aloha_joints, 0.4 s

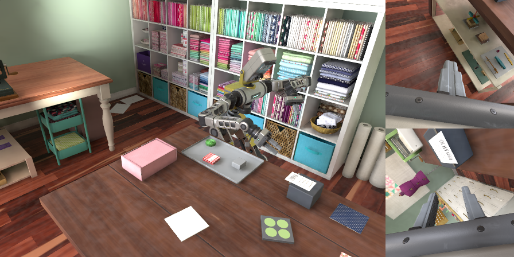R joints 72 81 -59 91 -90 38 -73, 579 -455 166, 89 17 -42, -45 26 -85, 42. L joints 102 50 -82 137 -116 67 61, 413 59 151, 65 -45 -61, -56 -83 0, 0. Torso joints 272. Base. Camera 1149 -1606 962, -63 60 -49, 68 73 2
[1.776, 0.872, -1.425, 2.391, -2.027, 1.166, 1.072, 0.00, 1.258, 1.416, -1.028, 1.591, -1.577, 0.668, -1.269, 0.38, 0.272, 0.000, 0.000, 0.000]

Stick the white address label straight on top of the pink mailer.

[1.776, 0.872, -1.425, 2.391, -2.027, 1.166, 1.072, 0.00, 1.158, 1.303, -0.969, 1.295, -1.231, 0.594, -1.999, 0.38, 0.272, 0.000, 0.000, 0.000]
